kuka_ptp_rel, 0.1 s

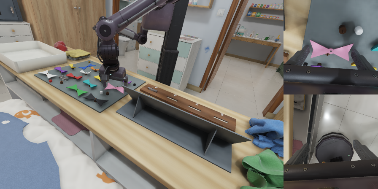R joints 5 0 -19 107 5 -112 30, 442 -110 835, 0 0 -100, -26 -96 0, 110. L joints 47 98 -83 91 -61 23 -20, 260 518 808, -8 -32 -94, 97 -24 -1, 105. Torso joints 727. Base. Camera 184 1130 1157, -9 -84 -53, -99 3 12

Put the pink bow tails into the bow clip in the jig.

L: GRIP(96.0)
